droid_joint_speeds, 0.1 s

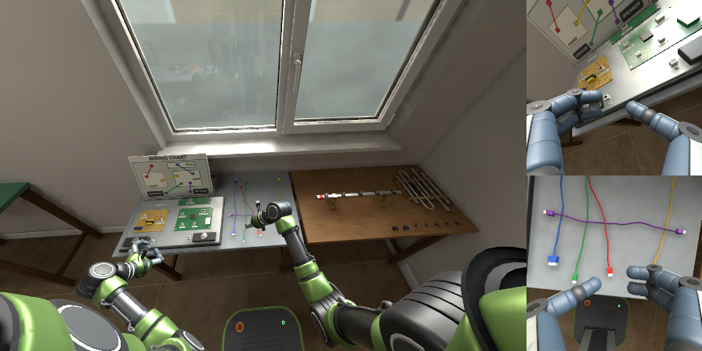R joints -19 2 103 34 -83 92, 513 -22 870, 34 0 -94, 21 -98 8, 31, tips 0 -25 128, 12 23 130, -12 23 130. L joints 55 -8 110 37 -104 -6, 429 461 890, 81 12 -58, -29 -77 -57, 29, tips 0 23 129, 12 -23 131, -12 -23 131. Torso joints 664. Base. Camera 111 -5 1668, 67 -5 -74, -7 -100 0

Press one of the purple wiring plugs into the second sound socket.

[0.01, 0.14, -0.27, 0.05, -0.10, 0.06, 0.85, 0.000, 0.055, -0.037, 0.000, -0.035, -0.018, 0.000, -0.035, -0.018, -0.70, 0.01, 0.06, -0.37, 0.16, 0.14, 0.83, 0.000, -0.020, 0.002, 0.000, 0.020, 0.002, 0.000, 0.020, 0.002, 0.000, 0.000, 0.000, 0.00]
